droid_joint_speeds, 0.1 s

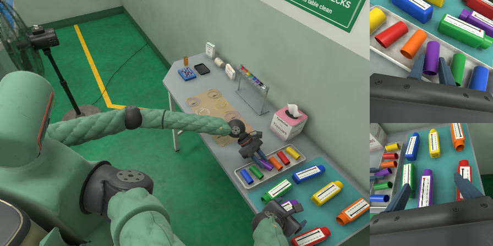R joints 53 138 -95 141 0 -32 -71, 286 -742 134, 65 -47 -61, -59 -81 0, 92. L joints 65 -21 -86 64 -80 45 -47, 538 -639 26, -34 -76 -56, -91 41 0, 29. Torso joints 619. Camera -162 -522 1016, 63 24 -74, 32 -95 -3

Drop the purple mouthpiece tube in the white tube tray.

[-0.03, 0.02, 0.02, 0.00, 0.03, 0.02, 0.01, 0.00, 0.00, 0.00, 0.00, 0.00, 0.00, 0.00, 0.00, 1.00, 0.000]
